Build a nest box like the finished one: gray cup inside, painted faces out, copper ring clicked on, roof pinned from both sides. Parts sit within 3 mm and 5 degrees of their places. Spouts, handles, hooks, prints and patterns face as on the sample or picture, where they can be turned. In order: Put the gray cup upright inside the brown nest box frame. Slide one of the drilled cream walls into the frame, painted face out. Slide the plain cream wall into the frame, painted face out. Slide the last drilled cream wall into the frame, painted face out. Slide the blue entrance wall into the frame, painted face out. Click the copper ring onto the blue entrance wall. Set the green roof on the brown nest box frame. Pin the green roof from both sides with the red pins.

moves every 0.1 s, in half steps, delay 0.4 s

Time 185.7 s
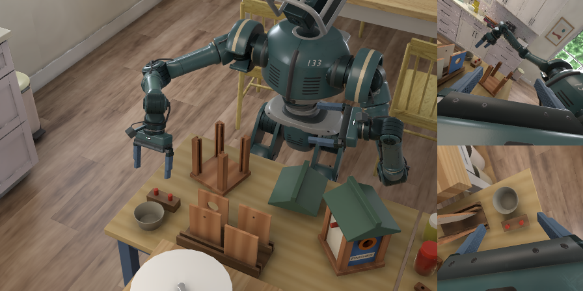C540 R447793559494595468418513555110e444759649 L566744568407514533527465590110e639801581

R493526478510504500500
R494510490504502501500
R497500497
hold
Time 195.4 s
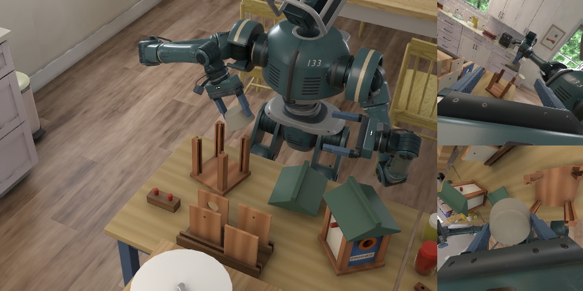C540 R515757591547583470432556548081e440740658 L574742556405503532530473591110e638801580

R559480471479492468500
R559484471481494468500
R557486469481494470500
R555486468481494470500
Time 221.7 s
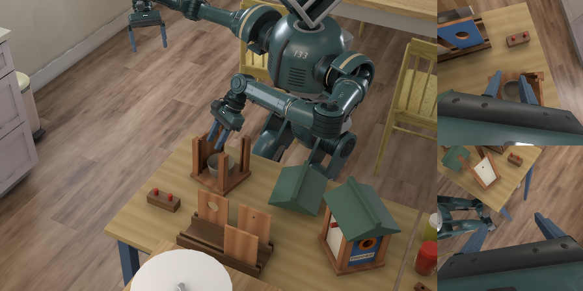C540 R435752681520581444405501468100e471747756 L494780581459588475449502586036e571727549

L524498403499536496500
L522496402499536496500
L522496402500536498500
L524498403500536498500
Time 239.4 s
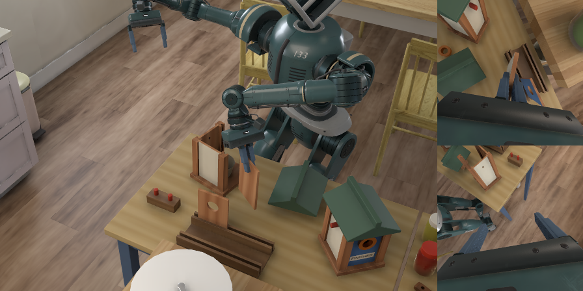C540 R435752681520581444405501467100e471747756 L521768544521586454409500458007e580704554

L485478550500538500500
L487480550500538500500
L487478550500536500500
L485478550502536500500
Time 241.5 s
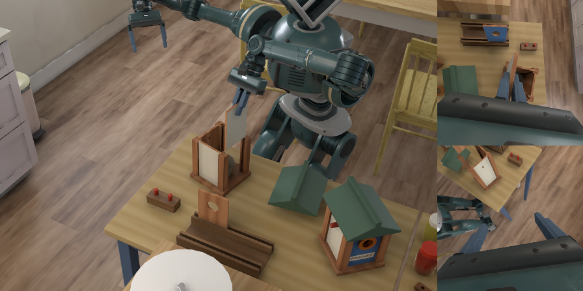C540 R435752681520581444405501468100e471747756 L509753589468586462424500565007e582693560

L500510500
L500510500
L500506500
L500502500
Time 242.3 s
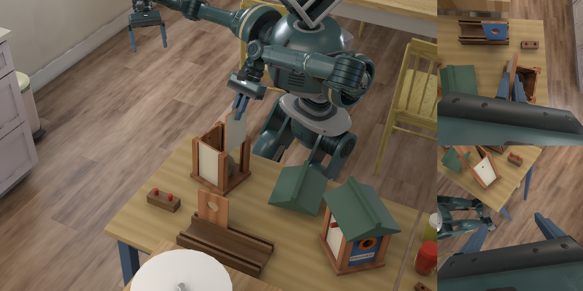C540 R435752681520581444405501468100e471747756 L509757589468586462424501565007e581695559

L500558500e485516494
L500570500
L500574500
L500574500
L502576500
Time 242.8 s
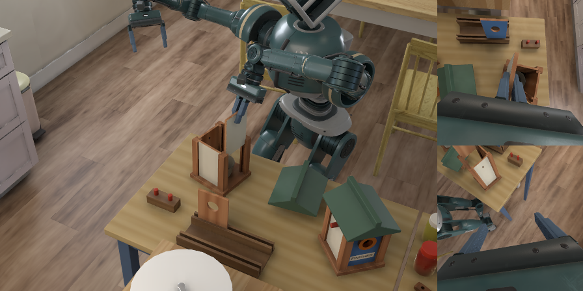C540 R435752681520581444405501468100e471747756 L509761589468587462424500565007e579697558

L502572500
L500560500e476524498
L500546500
L500528500
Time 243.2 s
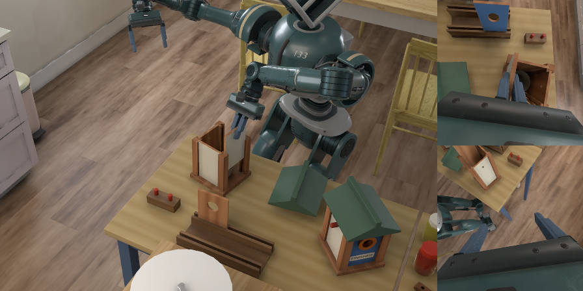C540 R435752681520581444405501468100e471747756 L509778588467587462424500565007e574703557

L500516500
hold
hold
hold
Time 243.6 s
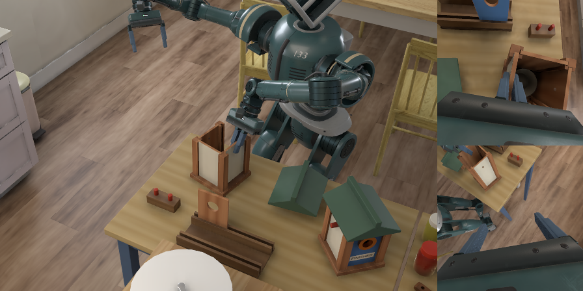C540 R435752681520581444405501468100e471747756 L509792589467587462424500565007e567710556

L500502500500500500515
hold
hold
hold
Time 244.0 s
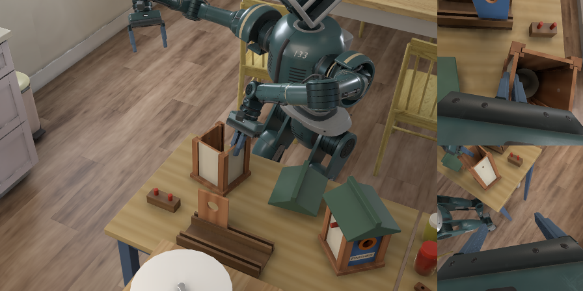C540 R435752681520581444405501467100e471747756 L509793589467586462424500565007e567710556

hold
hold
hold
hold
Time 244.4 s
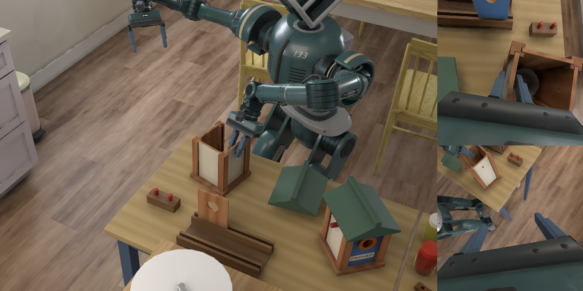C540 R435752681520581444405501468100e471747756 L509794589467586462424500565022e567710556

L500484500
L500464500
L502448500
L500442500
L500450500e523470506
L500462500
L500480500
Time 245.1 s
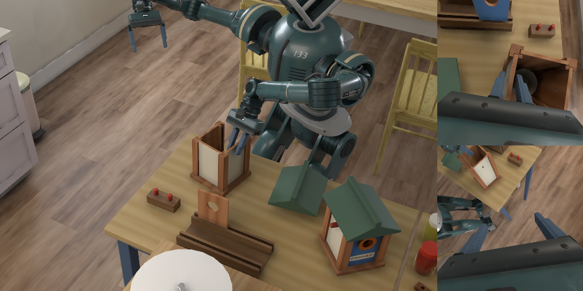C540 R435752681520581444405501468100e471747756 L509790589467586462424500565022e568708556

hold
hold
B500501501
B499504511
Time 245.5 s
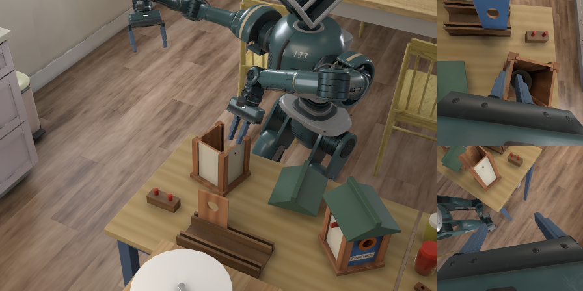C540 R435752681520581444405501468100e471747756 L509779589467586462424500565022e573703557

B496511528
B494518544
B492521552
B492521552
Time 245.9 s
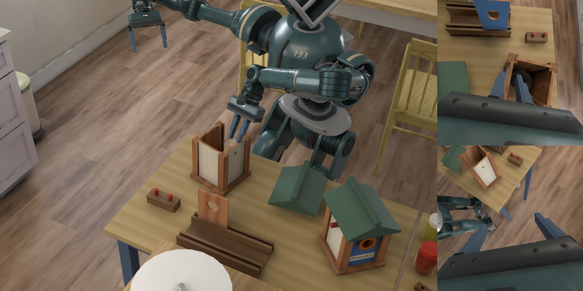C540 R435752680520581444406501467100e471747755 L510778588467586462424500565022e574702557

B494517543
L498498501 B497510527
hold
hold
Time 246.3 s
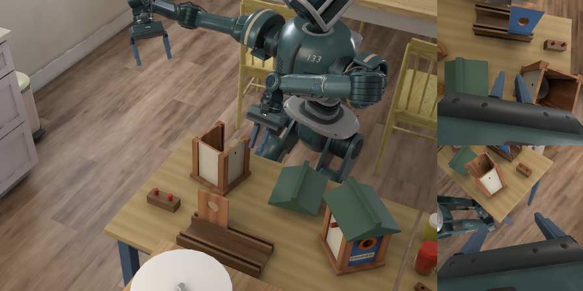C540 R442752657527581448411501454100e467747739 L529778575473586458416500554022e593702554

hold
hold
hold
hold
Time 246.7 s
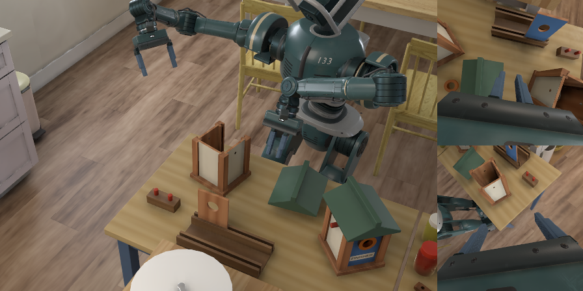C540 R447752645531581450414501448100e466747725 L539778570475586456412500548022e609702553

hold
L491500494500508500514
L483500487500516500500
L472500479500524500500
L463500474500532500500
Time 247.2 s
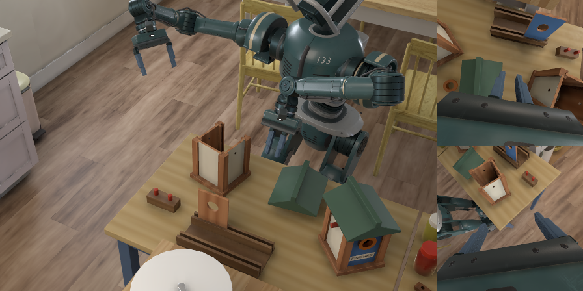C540 R447752646531581450414501449100e466747726 L538778571476586456412500548022e608702553

L460500471500536500500
L460500471500536500500
L462500472500536500500e513514491
L459498473500538502500e510514492
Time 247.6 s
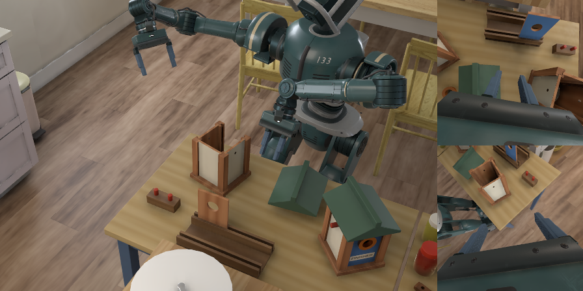C540 R447752646531581450414501449100e466747726 L534778568471586459418500558036e609704552

L459498473500538502500e506518491
L462498472500536500500
L462496472500536500500
L461498474500536500500
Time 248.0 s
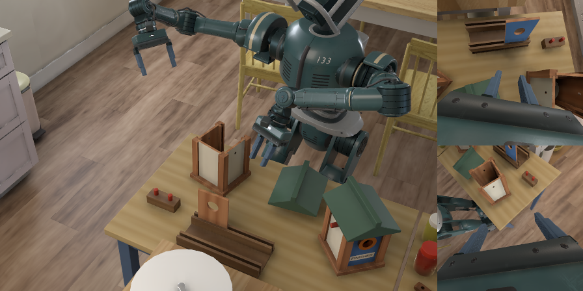C540 R447752646531581450414501449100e466747726 L526778561461587468437501578036e612708549

L461498474500538502500
L462498472500538502500
L464496472500536500500
L463498474500536500500
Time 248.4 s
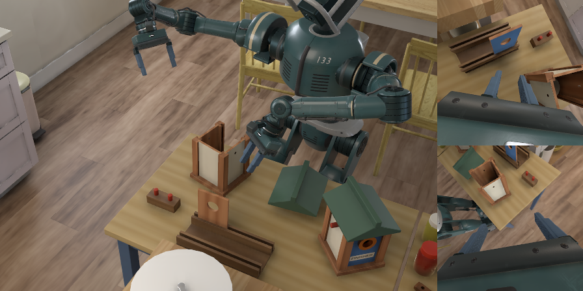C540 R447752646531581450414501449100e466747726 L517778555454587480461500592036e613712547

L463498474500538502500
L464498472498538501500
L464500472498536500500
L464502472498536500500
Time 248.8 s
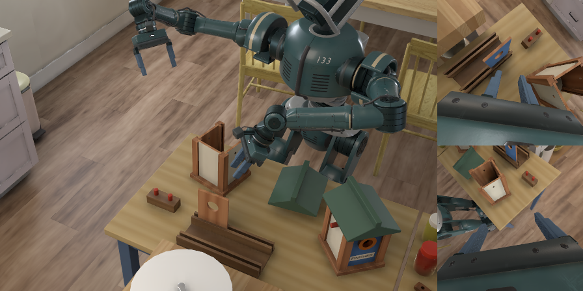C540 R447752646531581450414501449100e466747726 L509777549451587494488500599036e610719546

L464504472498536500500
L467508473500534502500
L478510482500526502500
L486510488498518501500
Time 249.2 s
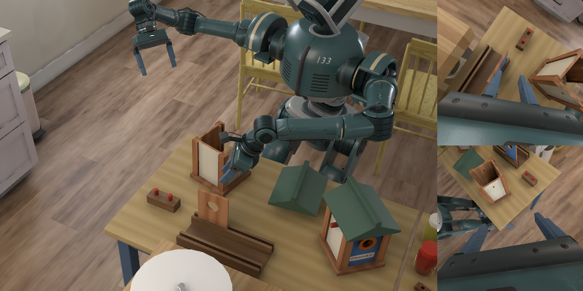C540 R447752646531581450414501449100e466747726 L500777543451587508516500599036e602726546

L493506494
L499504498500502500500
hold
hold
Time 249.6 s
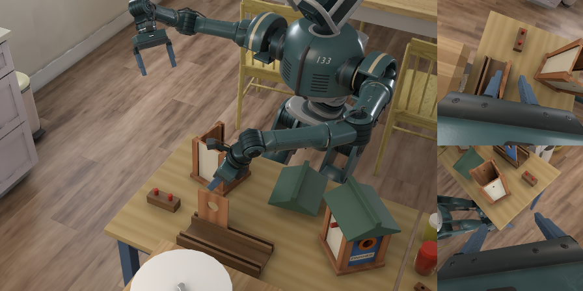C540 R447752646531581450414501449100e466747726 L494779538455587520540500592036e591733549

L502520500
L502542500
L502558500
L500562500
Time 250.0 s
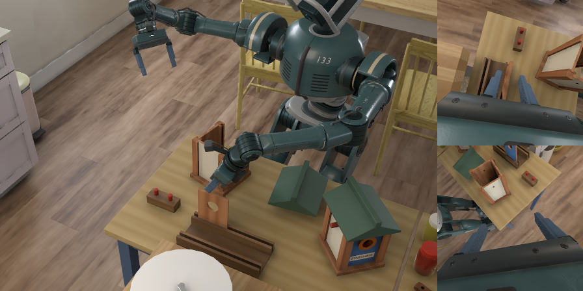C540 R447752646531581450414501449100e466747726 L493780537455587522544500590036e589734550

L500552500
L500534500
L500516500498500500500
hold
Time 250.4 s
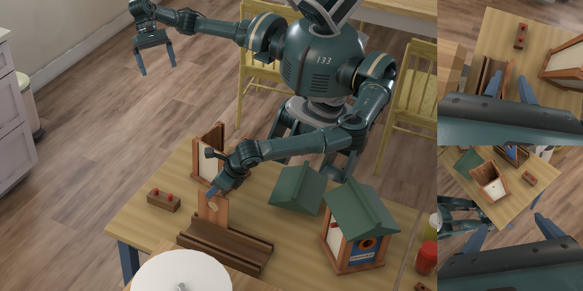C540 R447752646531581450414501449100e466747726 L493788537455587521544500590036e589738550

L500500500
L500500500500500500464
hold
hold
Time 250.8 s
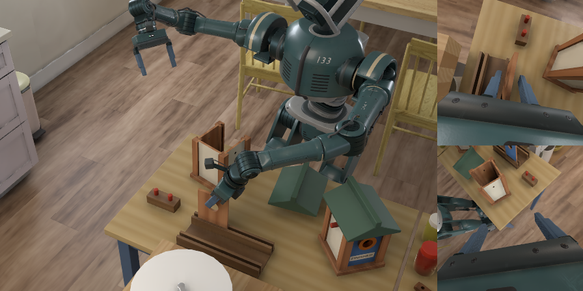C540 R447752646531581450414501449100e466747726 L493796537455587521544501590036e589742550

hold
hold
hold
hold
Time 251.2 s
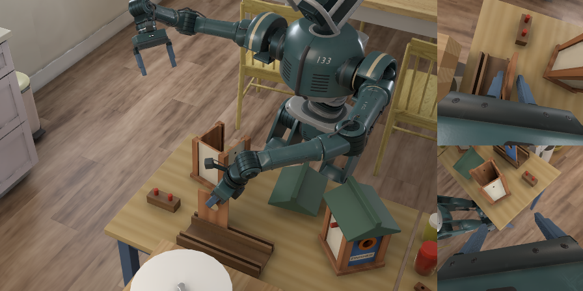C540 R447752646531581450414501449100e466747726 L493796537455587521544501590025e589742550

hold
L500480500
L500460500
L500442500
L500432500
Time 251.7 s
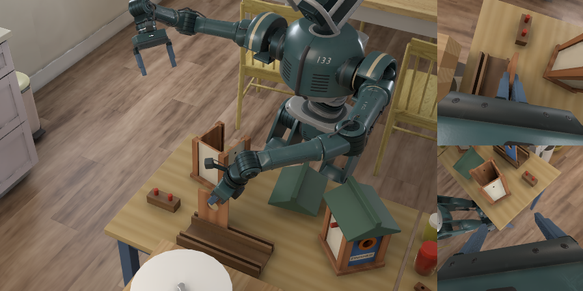C540 R447752646531581450414501449100e466747726 L493796537455587521544501590007e589742550

L499422506500502500500e501458504
L500416516500506500500e500454506
L502414533500508500500e500452506
L502418550502508500500
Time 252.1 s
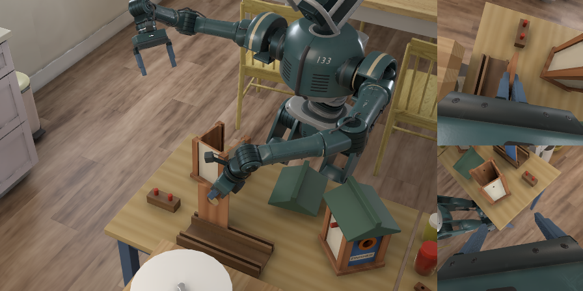C540 R447752646531581450414501449100e466747726 L493789537455587521544501590007e589738550

L504428567502508500500
L507440578500508500500
L507454586500508500500
L508462593500508500500
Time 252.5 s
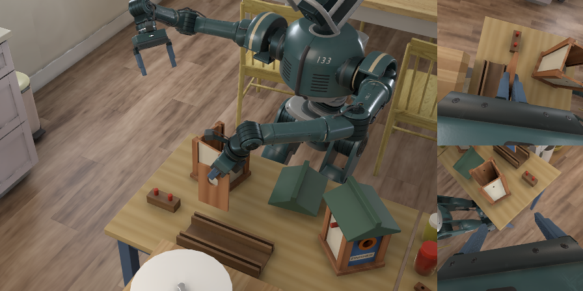C540 R447752646531581450414501449100e466748726 L493768543456587523547501588007e590726551

L511470596500508500500
L515478597502508500500
L517484597502508500500
L519486597500508498500
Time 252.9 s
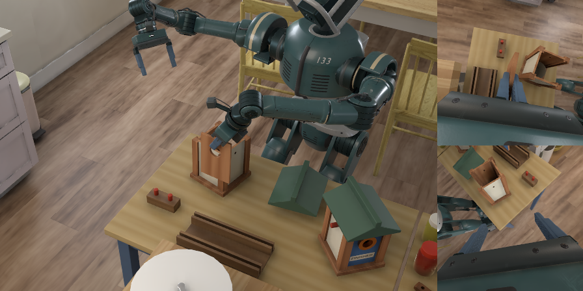C540 R447752646531581450414501449100e466748726 L495757558457587525552501585007e592720551

L521490598500510498500e497474512
L525494597502510500500e500474510
L531500592502508500500
L531506584500506500500
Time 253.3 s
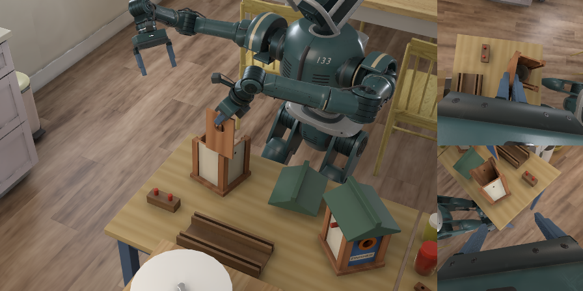C540 R447752646531581450414501449100e466748726 L497751579458587528557501582007e594715552

L526514562500506500500
L519516538
L511510515
hold
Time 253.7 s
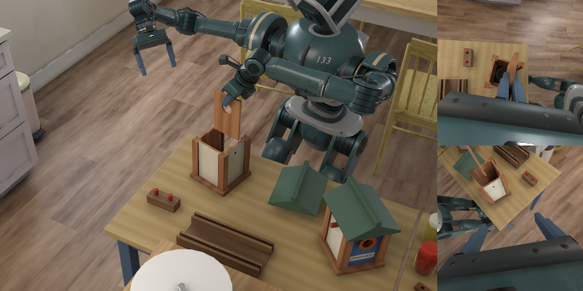C540 R447752646531581450414501449100e466747726 L503750601460586531562501578007e594710555

hold
hold
hold
L500502500
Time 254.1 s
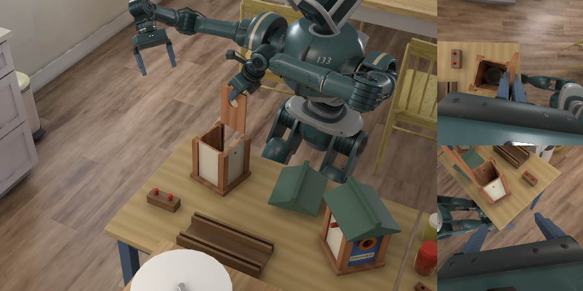C540 R447752646531581450414501449100e466747726 L507753611461586532564501577007e593708555

L500506500
L500510502
L500512502500502498500
L500510500
L500510500
L500510500
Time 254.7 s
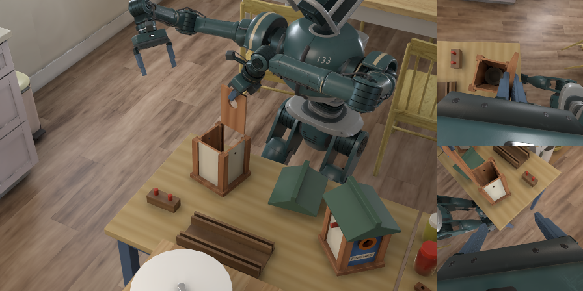C540 R447752646531581450414501449100e466747726 L507753611461586532564501577007e593709555

L500510500
L500508500
hold
hold
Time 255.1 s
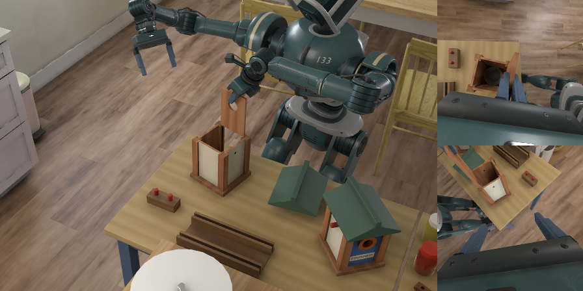C540 R447752646531581450414501449100e466747726 L507756611462587532565500576007e593710555

hold
L500518500498498500500
L500540500
L502558500
L502570500
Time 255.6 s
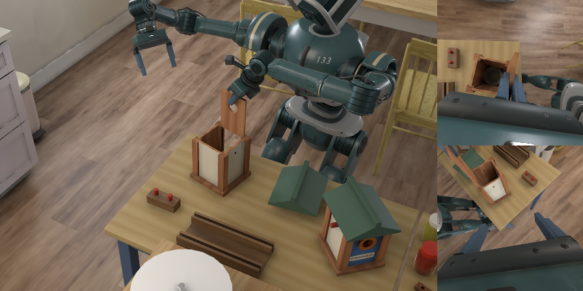C540 R447752646531581450414501449100e466747726 L507757611462587533565500576007e593711555

L500574500
L500576500e491526496
L500576500e490524498
L500572500
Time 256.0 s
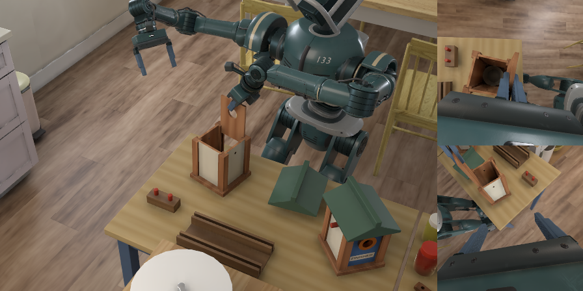C540 R447752646531581450414501449100e466747726 L507765611462587531564500576007e592713554

L500560500
L500544498
L500528498
L500516500
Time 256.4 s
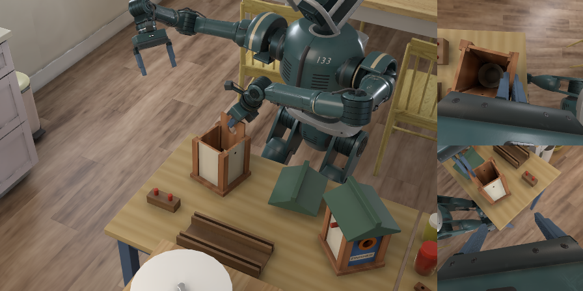C540 R447752646531581450414501449100e466747726 L507782611462587531565501576007e589720553

hold
hold
L500502500500500500515
hold
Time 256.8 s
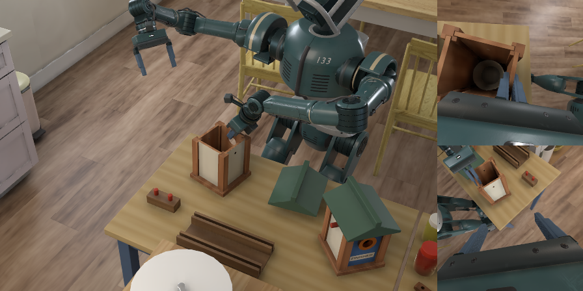C540 R447752646531581450414501449100e466747726 L507793611462587532565501576007e588725552

L500502500
hold
hold
hold
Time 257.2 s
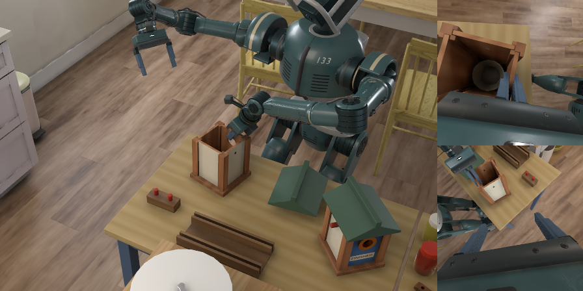C540 R447752646531581450414501449100e466747726 L507794611461587532565501576008e588725552

L500480500
L502460499500500500540
L506446491500498502540
L511442480501496502540
L531456458502492507540
